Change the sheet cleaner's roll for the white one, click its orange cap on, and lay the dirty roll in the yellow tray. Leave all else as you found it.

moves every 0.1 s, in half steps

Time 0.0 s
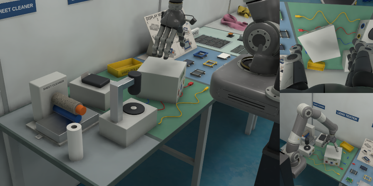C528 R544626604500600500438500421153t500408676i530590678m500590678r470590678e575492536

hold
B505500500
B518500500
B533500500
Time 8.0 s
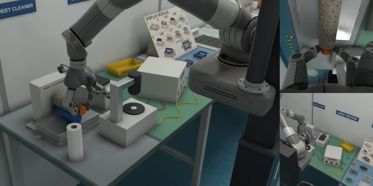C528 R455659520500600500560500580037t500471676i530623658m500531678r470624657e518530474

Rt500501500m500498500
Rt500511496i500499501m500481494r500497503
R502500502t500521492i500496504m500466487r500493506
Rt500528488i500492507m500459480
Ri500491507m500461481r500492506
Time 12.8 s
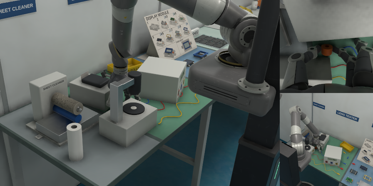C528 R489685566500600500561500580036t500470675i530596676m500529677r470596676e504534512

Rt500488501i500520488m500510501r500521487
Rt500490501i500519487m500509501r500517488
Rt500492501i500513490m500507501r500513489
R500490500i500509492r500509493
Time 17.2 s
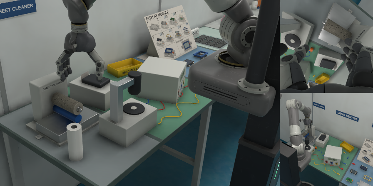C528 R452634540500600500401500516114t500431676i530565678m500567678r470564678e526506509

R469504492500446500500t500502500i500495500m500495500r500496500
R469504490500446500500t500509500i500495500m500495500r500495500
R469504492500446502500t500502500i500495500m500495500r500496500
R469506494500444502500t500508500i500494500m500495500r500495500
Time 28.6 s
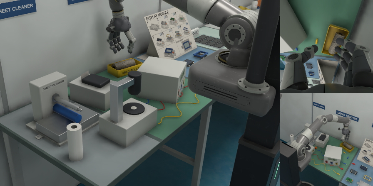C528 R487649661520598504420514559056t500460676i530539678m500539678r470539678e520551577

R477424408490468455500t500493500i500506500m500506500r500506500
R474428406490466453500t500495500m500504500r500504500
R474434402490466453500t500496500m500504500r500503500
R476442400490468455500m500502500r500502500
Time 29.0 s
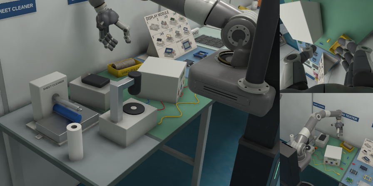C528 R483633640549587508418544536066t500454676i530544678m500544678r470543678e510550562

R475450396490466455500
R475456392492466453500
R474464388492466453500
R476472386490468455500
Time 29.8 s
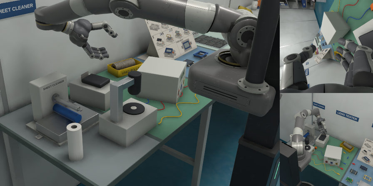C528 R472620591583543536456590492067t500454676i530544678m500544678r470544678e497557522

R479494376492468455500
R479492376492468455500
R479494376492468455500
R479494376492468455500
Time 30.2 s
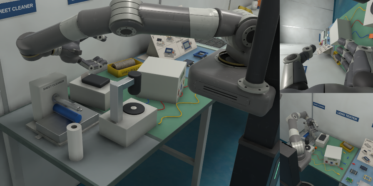C528 R467618564581519556492598479067t500454676i530544678m500544678r470544678e497565499

R479494378492466455500
R481494377493466457500
R483494377493468457500
R483494379493468457500
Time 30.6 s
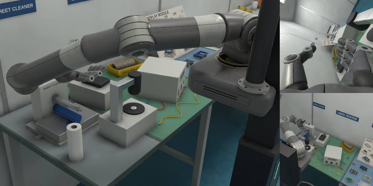C528 R462616537567498575529592476067t500454676i530544678m500544678r470544678e503573476

R484500385493468457500
R488510389495468456500
R493520394493466457500
R495530398493466457500
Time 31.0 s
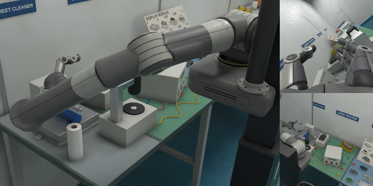C528 R459618513542485590564575483067t500454676i530544678m500544678r470544678e514578458

R498538403493468459500
R501550409493468459500
R506560415493466459500
R510570418491466459500
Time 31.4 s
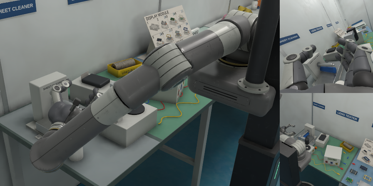C528 R459630493511481598587550500067t500454676i530544678m500544678r470544678e525582446

R513578422491468459500
R513584426491468459500
R513588430491466459500
R515590430491466459500
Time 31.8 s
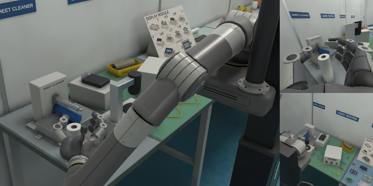C528 R461650476481488598596520521067t500454676i530544678m500544678r470544678e534585439

R514588438491468461500e521500487
R508582455492472465500e507500495
R500566480493480475500e500504500
R493542511e493506507
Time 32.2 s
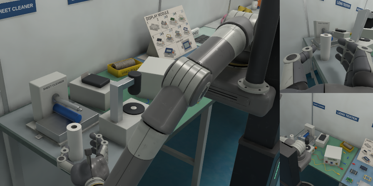C528 R462666468463499593593500537067t500454676i530544678m500544678r470544678e537587437

R491518521498498496500
R494506515498500498500
hold
hold
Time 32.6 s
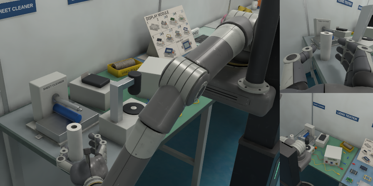C528 R461668471462500593593500538067t500454676i530544678m500544678r470544678e535588438

R490498519
R481498541
R478498547
R481498545t500504500i500496500m500496500r500496500
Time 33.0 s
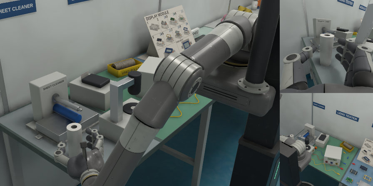C528 R457667479463500593593500537067t500454676i530544678m500544678r470544678e532586440

R483498540t500505500i500495500m500495500r500495500
R486500536t500505500r500495500
R493500521t500505500i500495500m500495500r500495500
Rt500505500i500495500m500495500r500495500
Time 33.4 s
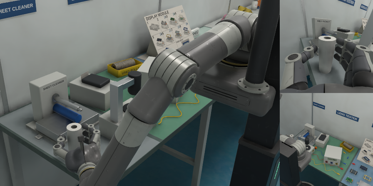C528 R454668485462500593593500538056t500459676i530538678m500539678r470539678e529584443

Rt500505500i500495500m500495500r500495500
Rt500505500i500495500m500495500r500495500
Rt500505500i500495500m500495500r500495500
Rt500505500i500495500m500495500r500495500
Rt500501500i500500501m500499500r500499500
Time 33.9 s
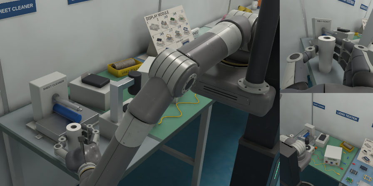C528 R455667485462500593593500538046t500463676i530533678m500533678r470533678e529584443

Rt500512497i500495499m500495499r500495499
Rt500523492i500489497m500490497r500490497
Rt500531488i500484495m500485495r500485495
R500494502m500485496r500485496
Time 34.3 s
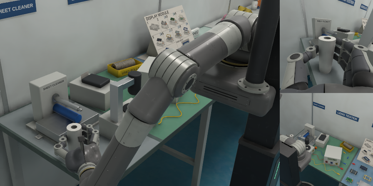C528 R455667485462500593593500538043t500466675i530533678m500533678r470533678e529584443

R500474500i500483496m500483496r500483496
R502454500500502502500t500529490
R511444505496512513500
R518446512491522523500
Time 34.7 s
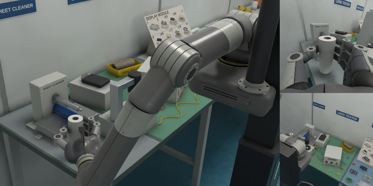C528 R456657486468500595594507532043t500467675i530533678m500533678r470533678e529577442

R524468515488530532500
R528490517487534538500
R528498517487536540500
R524496517487536540500
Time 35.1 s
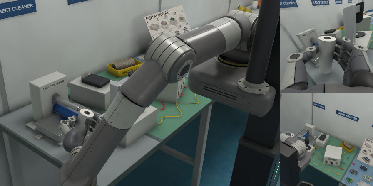C528 R463655489493505600593536505043t500467675i530533678m500533678r470533678e526575445

R518494516487536540500
R516492514487536540500
R513490510487536538500
R513490510487536538500
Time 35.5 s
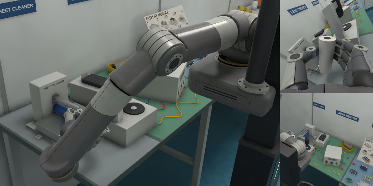C528 R467653492517517597575561476043t500467675i530533678m500533678r470533678e521573450

R514490512485536540500
R514490514485536540500
R514488514485536540500
R514488512485536538500e476436547
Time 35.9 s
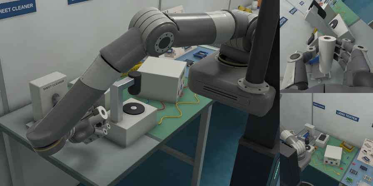C528 R470652495534535587543576452043t500467675i530533678m500533678r470533678e515563458

R514488512485536538500
R516488514485536540500
R516488514485536540500
R516488512487536540500
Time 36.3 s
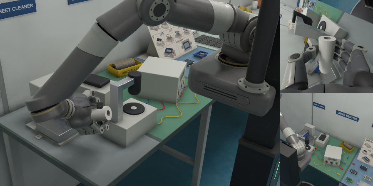C528 R474650497542556571504577437043t500467675i530533678m500533678r470533678e513546469

R516488512487536540500
R514488514485536540500
R514490514485536540500
R516494514485534538500
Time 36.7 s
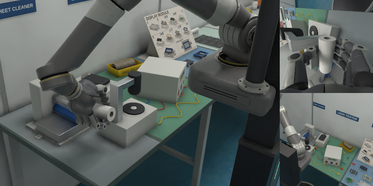C528 R477649500539575553464565434043t500467675i530533678m500533678r470533678e516529479

R513510508489524528500
R509528505494514517500
R499546504497508508500
R489550507
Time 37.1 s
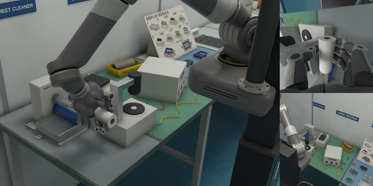C528 R478657501535582546450558436043t500467675i530533678m500533678r470533678e517524483

R482536516
R478520519t500528490i500482494r500483495
R485506512
hold
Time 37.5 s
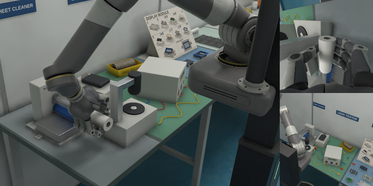C528 R474661504536582545450558436043t500467675i530533678m500533678r470533678e513530484

R500498500
hold
hold
R493498509500498502500
R486498516
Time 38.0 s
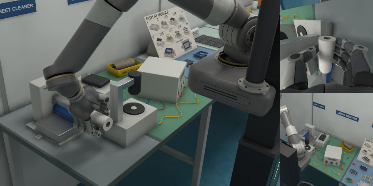C528 R473661504535582546450557435043t500467675i530533678m500533678r470533678e513530484

R482498518502498502500e498506498
R480500517e496510497
R482500514
R482498514
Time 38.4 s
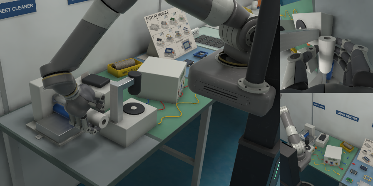C528 R469661508534582547450558435043t500467675i530533678m500533678r470533678e512531484

R487498512500498502500
hold
hold
R495496505
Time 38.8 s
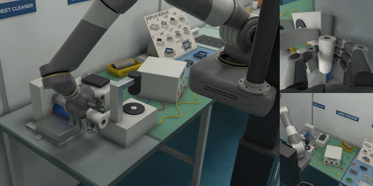C528 R469661508534582547450557435043t500467675i530533678m500533678r470532678e512532484

R502494502
R506496497
R509496495
hold
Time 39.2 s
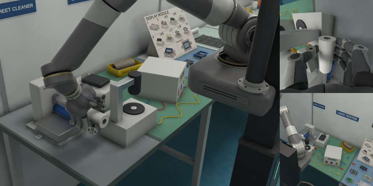C528 R470660508533582547450557435043t500467675i530533678m500533678r470533678e513530484

R504498498
hold
hold
hold
hold
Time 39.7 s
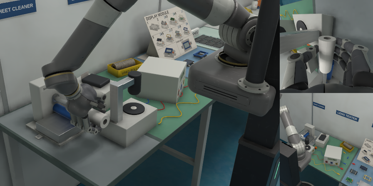C528 R471660507533582547450557435043t500467675i530533678m500533678r470533678e513530484

R495498505
R489498507500502500500
R487498510
R487498510
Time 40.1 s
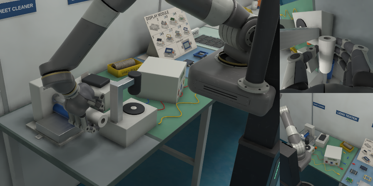C528 R468660509534582546450557435043t500467675i530533678m500533678r470533678e512531485

hold
R498500502
hold
hold
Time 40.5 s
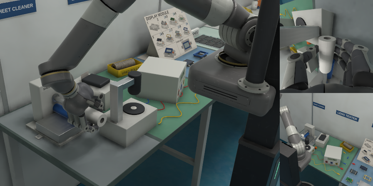C528 R468660509534582547450557435043t500467675i530533678m500533678r470533678e512532485

R483498512
R469498524
R458500533t500527491i500483495m500483495
R452500536
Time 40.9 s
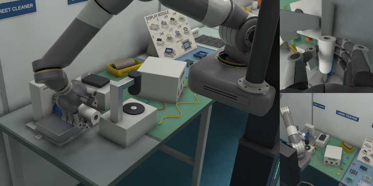C528 R460660515534582547450557435043t500466675i530533677m500533678r470533678e509535488

R452498536
R452498538
R454498538
R456500536
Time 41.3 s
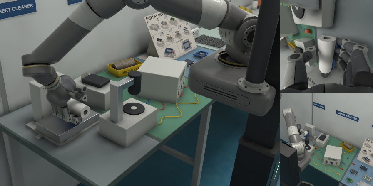C528 R450660523534582546450557435043t500466675i530532677m500532678r470532678e504541493

R465500528
R474498521
R480498517
R483498512
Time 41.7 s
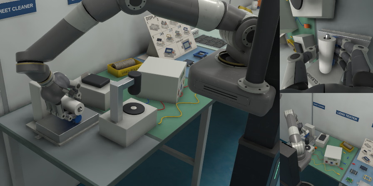C528 R444660528534582546450557435043t500466675i530532677m500532678r470533678e502546496

R491500507
hold
hold
R500498500500500500500t500521494i500487497m500487497r500487497
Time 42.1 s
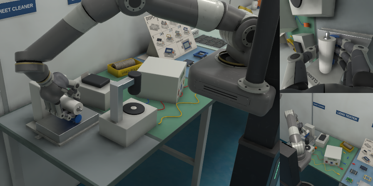C528 R443660528534582546450557435043t500466675i530532677m500532678r470532678e501547497

Rt500507498i500496499m500496499r500495499
R500496498t500499500i500501500m500501500r500501500
Rt500498500i500502500m500502500r500502500
Rt500497500i500503500m500503500r500503500
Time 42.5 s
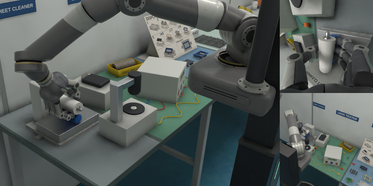C528 R443660528534582546450557435048t500464676i530535678m500535678r470535678e501547497

R498494498t500497500i500504500m500504500r500504500
R493478489t500490500i500510500m500510500r500511500
R485458478r500509500
R478438470i500506500m500506500r500506500
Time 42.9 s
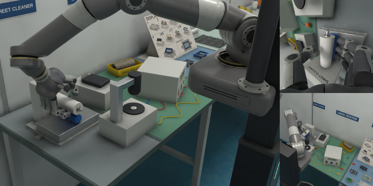C528 R441653524534582546450557435064t500456676i530543678m500543678r470544678e502546496

R476428473
R486436484
R497452494
R502476500
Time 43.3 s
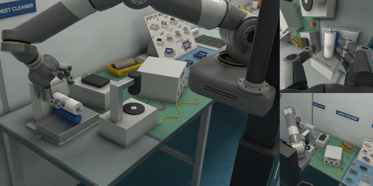C528 R438640521533582546450557435067t500454675i530544678m500544678r470544678e504542494

hold
hold
hold
hold
Rt500497501i500505501m500503501r500505501
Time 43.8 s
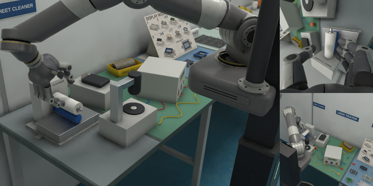C528 R438640521534582546450557435067t500454676i530544678m500544678r470544678e504541494

Rt500486504i500521502m500514503r500519501
Rt500469504i500546499m500530503r500554495
Rt500459500i500566485m500539500r500563486
Rt500470498i500557479m500532497r500550484
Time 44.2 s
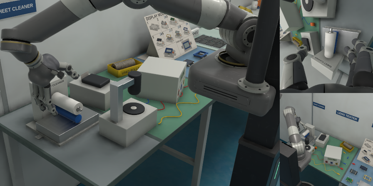C528 R438640521534582546450557435134t500421680i530601673m500579681r470601672e504541494

Rt500483497i500528485r500526486
Rt500489497i500513490m500507498r500514490
Rt500493498i500508493r500511491
Rt500496499r500508494
